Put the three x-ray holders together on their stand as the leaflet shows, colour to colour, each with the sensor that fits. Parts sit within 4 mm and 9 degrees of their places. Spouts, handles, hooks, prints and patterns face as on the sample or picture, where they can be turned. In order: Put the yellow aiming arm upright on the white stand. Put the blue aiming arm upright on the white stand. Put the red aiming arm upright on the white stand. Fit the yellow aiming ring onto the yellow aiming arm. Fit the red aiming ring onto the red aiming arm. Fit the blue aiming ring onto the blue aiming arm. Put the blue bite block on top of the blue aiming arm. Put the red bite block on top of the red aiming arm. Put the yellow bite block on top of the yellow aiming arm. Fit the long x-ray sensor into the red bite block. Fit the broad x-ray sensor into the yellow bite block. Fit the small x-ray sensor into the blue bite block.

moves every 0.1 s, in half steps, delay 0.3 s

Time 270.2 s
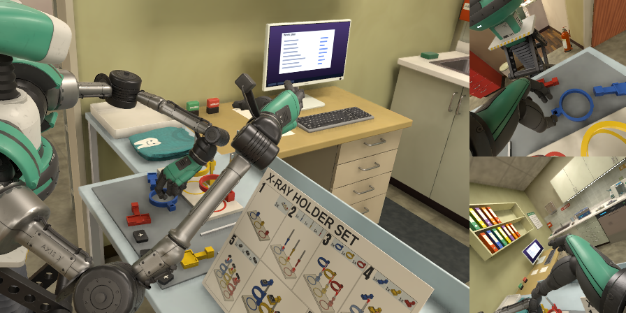C527 R520584480467516593589472537096t515488623i521606624m504606625r487607622l472604602e460640391 L466684543487597521585500553034t515478624i524429625m507429625r490459566l478460560e425622581

L500522500t500493499i499503499m499503499r500500498l501500499
L500534500t500498500i500501500m500501500r500501500l501500500
L501538502t500502501i500499501m500499501
L499534502t500503501r500500501
L498528501
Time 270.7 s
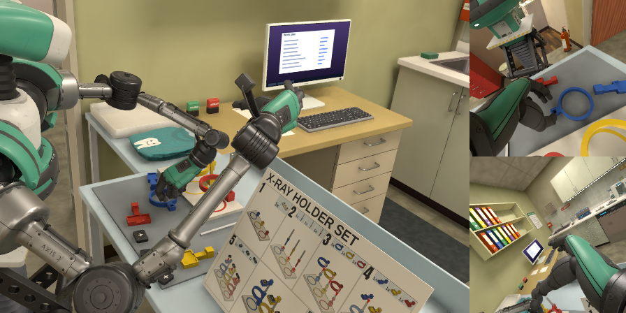C527 R520584480467516593589472537096t515488623i521606624m504606625r487607622l472604602e461640392 L466687543487597521585500552029t515474624i523431625m506430624r490459565l479460559e425623581

L500518500
L500512500
hold
hold
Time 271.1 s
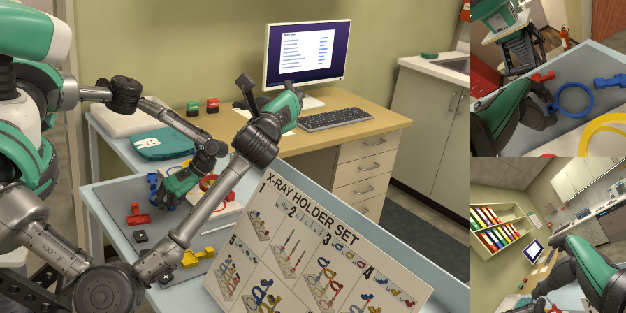C527 R520584480467517593589472537096t515488623i521606624m504606625r487607622l472604602e461640392 L466694544487597521585500553033t515477625i523429626m506429625r490460566l479460559e425626580

hold
Lt500494500i500507500m500505500
hold
Lt500494500i500507500m500506500
Lt500495500i500507500m500506500
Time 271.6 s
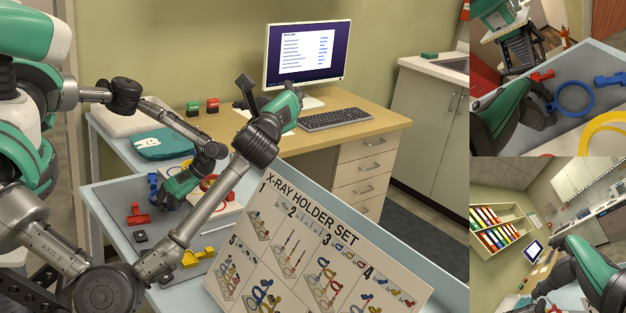C527 R520584480467517593589472537096t515488623i521606624m504606625r487607622l472604602e461640391 L466695544487597521585500553033t515477625i523429626m506429626r490460566l479460559e425627579

Lt500495500i500507500m500506500
Lt500499500i500503499m500506500
Lt500498499i500504498m500501499
Lt500491497i499506498m500502498r500500499
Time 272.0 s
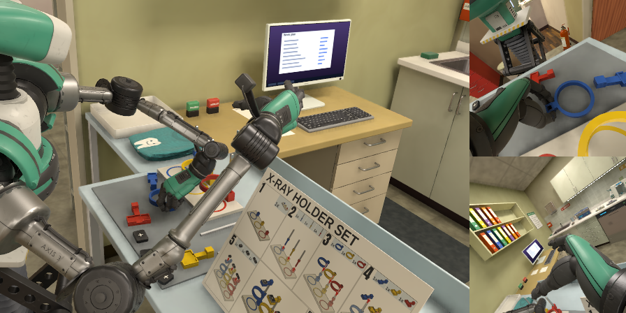C527 R520584480467516593589472537096t515488623i521606624m504606625r487607622l472604602e461640391 L466695544487597521585500553018t515470625i524437626m506436626r490460566l479460559e425627579

Lt501485496i499508498m500504498r500500497l500500497
Lt502482495i498509498m500507498
Lm500507497r500500497
Lt502484495i498510497r500500497l500500498
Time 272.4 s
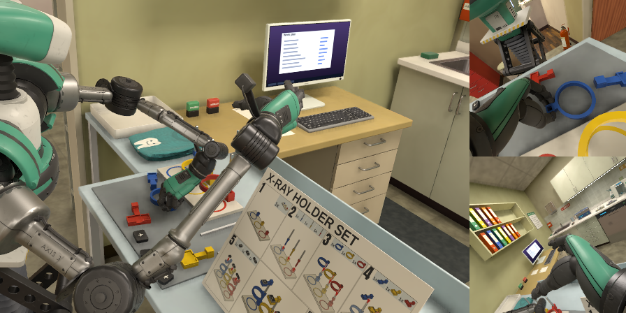C527 R520584480467516593589472537096t515488623i521606624m504606625r487607622l472604602e461640391 L466695544487597521585500553016t515470625i524440626m506439625r490460566l479460559e425627579

Lm499507497l501500498
Lr500500497l501499498
Lr500500497l500499498
L500490500
